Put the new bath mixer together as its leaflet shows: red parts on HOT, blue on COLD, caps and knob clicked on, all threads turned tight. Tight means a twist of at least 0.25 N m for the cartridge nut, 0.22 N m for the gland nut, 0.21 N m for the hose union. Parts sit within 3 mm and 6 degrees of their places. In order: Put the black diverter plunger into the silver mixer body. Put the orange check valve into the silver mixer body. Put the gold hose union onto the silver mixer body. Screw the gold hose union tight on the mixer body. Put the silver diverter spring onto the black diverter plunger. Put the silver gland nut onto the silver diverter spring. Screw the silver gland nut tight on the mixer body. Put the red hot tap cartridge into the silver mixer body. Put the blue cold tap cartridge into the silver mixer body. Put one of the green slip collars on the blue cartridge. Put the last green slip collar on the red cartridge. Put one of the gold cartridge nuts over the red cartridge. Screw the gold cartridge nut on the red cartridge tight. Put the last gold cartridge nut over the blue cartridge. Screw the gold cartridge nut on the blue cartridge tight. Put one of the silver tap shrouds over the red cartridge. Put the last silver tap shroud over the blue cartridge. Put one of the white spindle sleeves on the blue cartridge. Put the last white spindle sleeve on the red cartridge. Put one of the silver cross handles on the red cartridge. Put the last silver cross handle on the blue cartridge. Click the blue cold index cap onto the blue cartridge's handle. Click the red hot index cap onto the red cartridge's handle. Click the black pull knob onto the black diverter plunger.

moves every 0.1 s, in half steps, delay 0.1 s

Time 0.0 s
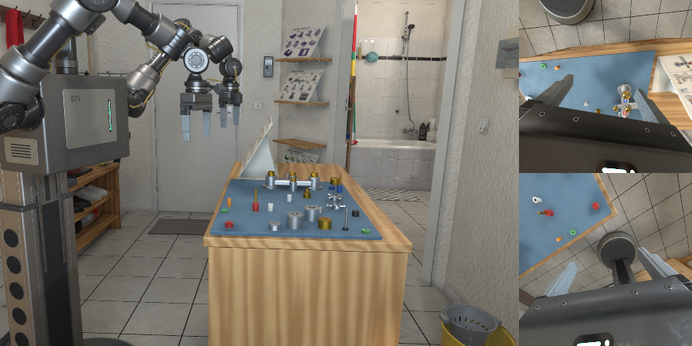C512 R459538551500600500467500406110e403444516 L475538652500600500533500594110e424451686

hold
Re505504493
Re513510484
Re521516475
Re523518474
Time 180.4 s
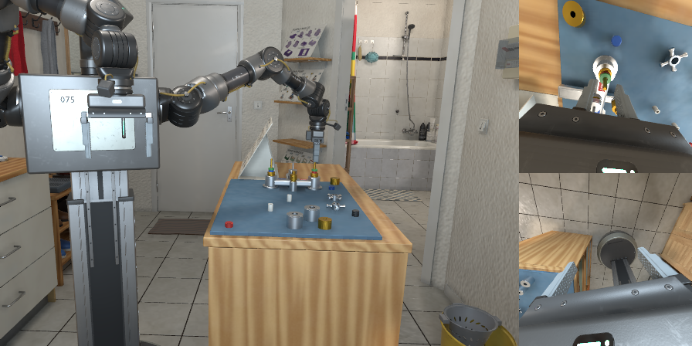C512 R430538469500600500406500467110e366448484 L563573671500600500496500400035e509479635

L516488454500484500500
L510502470
hold
hold
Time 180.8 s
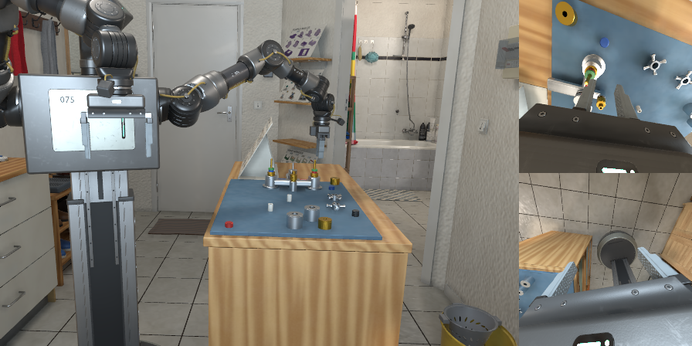C512 R430538469500600500406500467110e366448484 L566569663500600500506500400035e509475632

hold
hold
B500500498
B498500491
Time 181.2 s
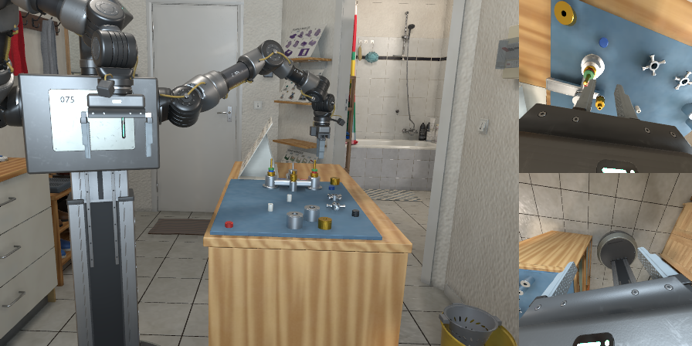C512 R430538469500600500406500467110e366448484 L566569663500600500506500400035e509475632

B494500479
L500498498 B490500466
L500498498 B488500455
R496500500 B485501445
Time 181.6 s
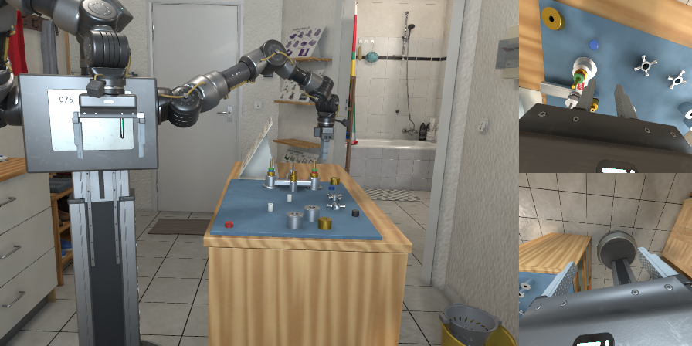C512 R424538468500600500404500472110e362448486 L570569655500600500501500400035e511475627

R496500498 L500500496 B483501436
B481501430
L500498498 B479501424
B477502419
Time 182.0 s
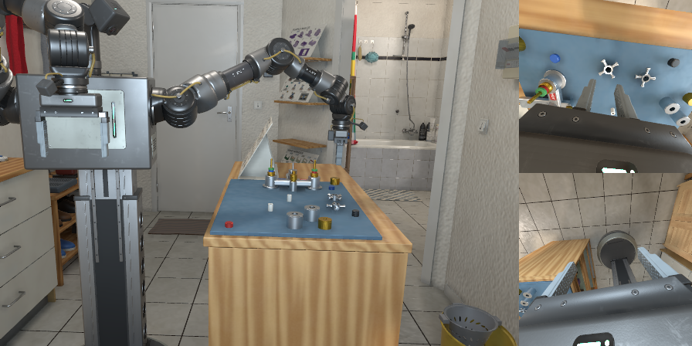C512 R404538468500600500401500489110e345448497 L580569626500600500484500401035e517475610

B477502416
R498500501 B477502416
L499500498 B477502418
B478502421
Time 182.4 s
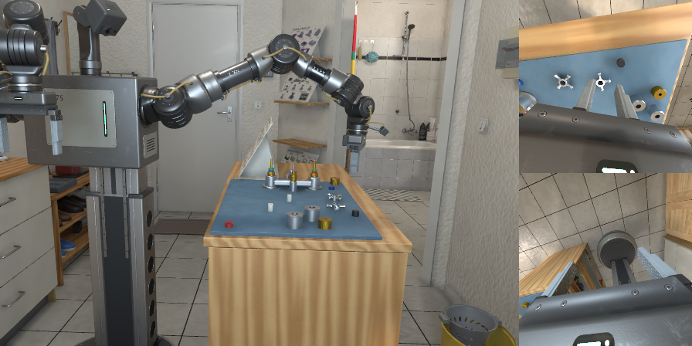C512 R380538473500600500400500509110e327448515 L585569592500600500464500407035e521475585

B480502426
B481502432
B483501439
L500500503 B486501450
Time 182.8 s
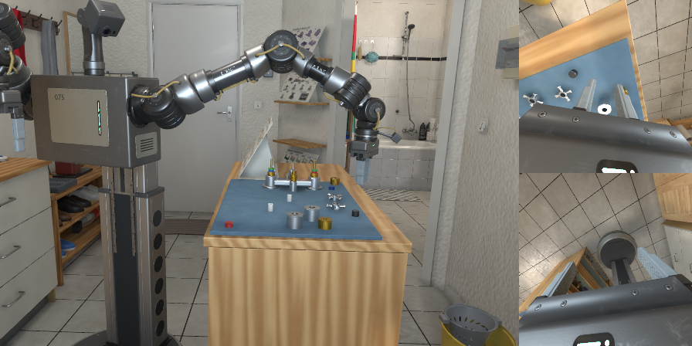C512 R354538485500600500406500533110e314448536 L582569550500600500442500418035e518475562

R503500500 B489501460
B492501470
L501500501 B495501482
R501500499 L501500504 B498500495
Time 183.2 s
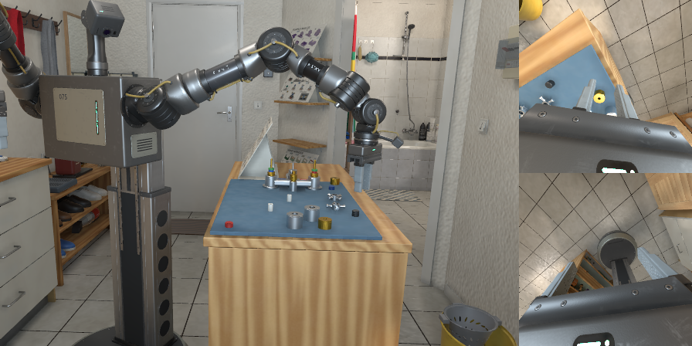C512 R343538494500600500410500545110e309448549 L576569530500600500432500426035e515475550

B500500506
B500500516
B500500527
L501500504 B500500537
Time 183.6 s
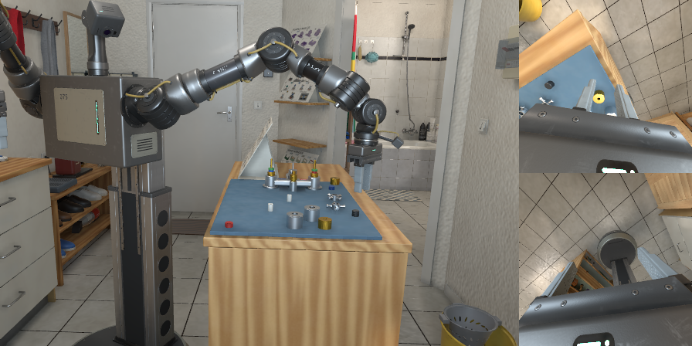C512 R344538493500600500410500544110e310448549 L577569532500600500433500426035e516475552

R501498501 L503500506 B500500546
R503500500 B500500554
B500500562
L500500503 B500500569
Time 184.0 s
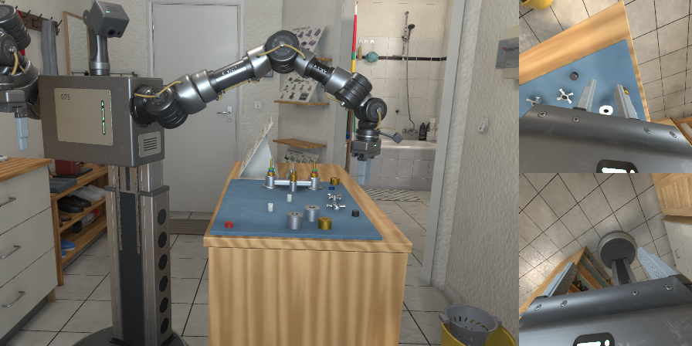C512 R355538490500600500406500534110e317448540 L584569554500600500441500419035e521475569

B500500574
R501498502 B500500579
B500500582
L499498503500498500500 B500500585
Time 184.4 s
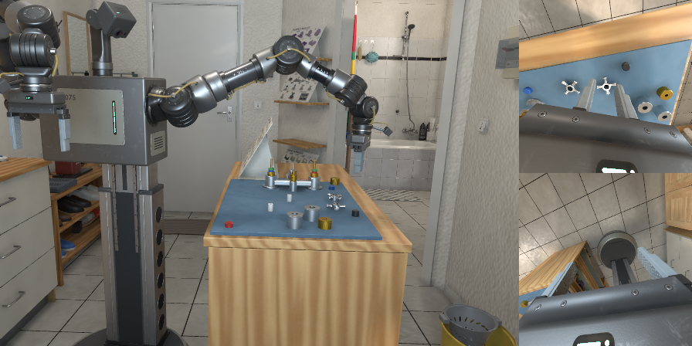C512 R378538488500600500401500515110e331448529 L589569596500600500458500409035e525475599

B500500586
B500500585
B500500583
B500500581
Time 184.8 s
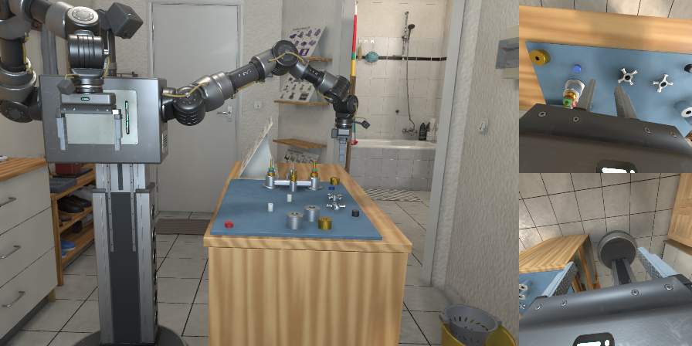C512 R406538491500600500400500491110e351448519 L584569646499600500482500402035e521475634

B500500575
L500500498 B500500570
B500500563
R498500498 B500500555
